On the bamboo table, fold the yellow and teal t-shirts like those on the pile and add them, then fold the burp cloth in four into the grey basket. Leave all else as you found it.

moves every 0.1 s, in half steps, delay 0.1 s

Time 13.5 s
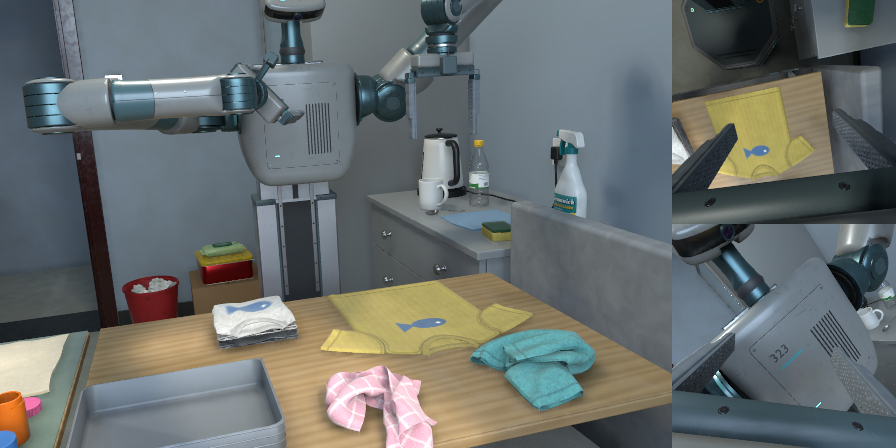C514 R468505622524498597563577487128e368505547 L558534598500600500598500522128e608438660

R622466384593550580500e480528510
R634490367578558579500e483494511
R640508356556562577500e486458510
R631522351538566573500e492432512
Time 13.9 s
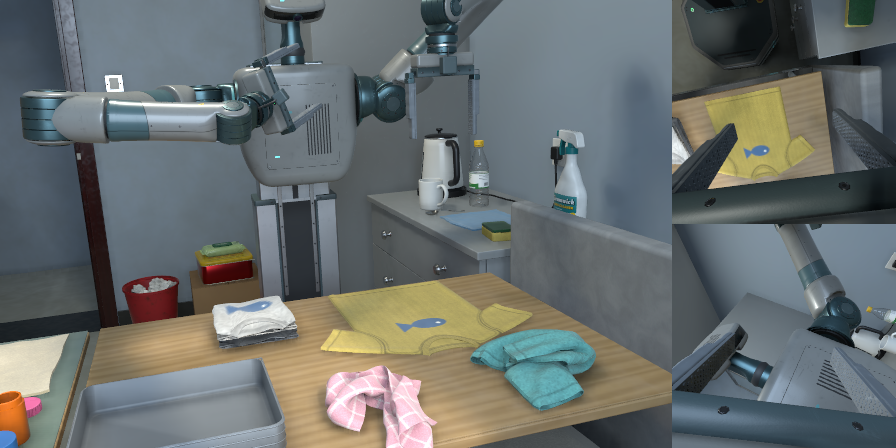C514 R484497609551470581530594516128e365510548 L558534598500600500598500522128e608439661

R616532346528568569500e491422514
R596540337525570568500e492418516
R576548327523572566500e497426516
R562556314521572560500e505434510
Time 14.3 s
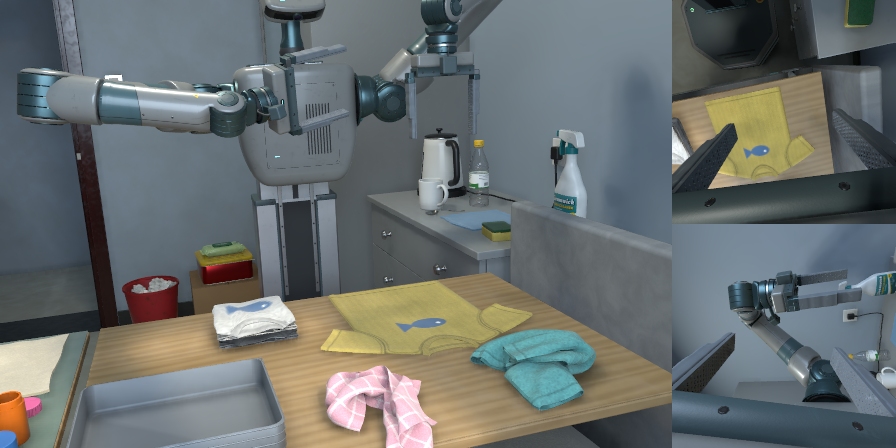C514 R507502582587485547497594535128e364499550 L558534598500600500598500522128e608438660

R554566305517572553500e522458497
R547574300514570550500e537476485
R536584307512566551500e548490479
R522588317512562551500e551498476
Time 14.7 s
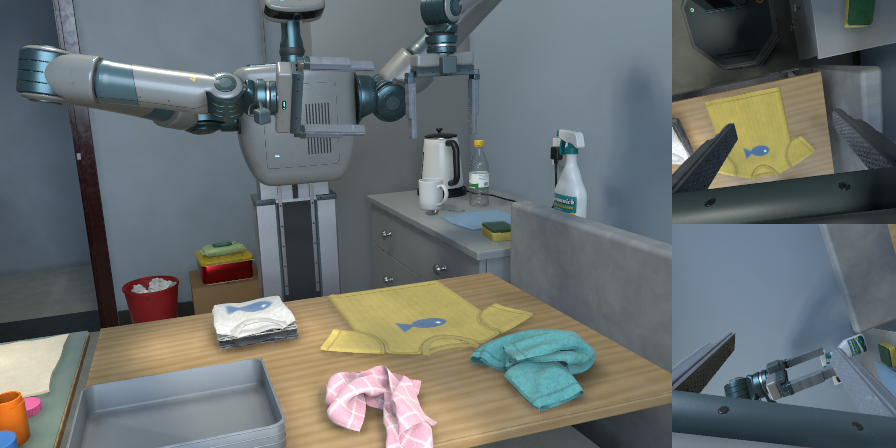C514 R517512552599511511485586550128e367490550 L558534598500600500598500522128e608438660

R506590332512558551500e554502474
R488592354514552551500e555506475
R475590372515550552500e553506476
R464588392518546551500e554504479
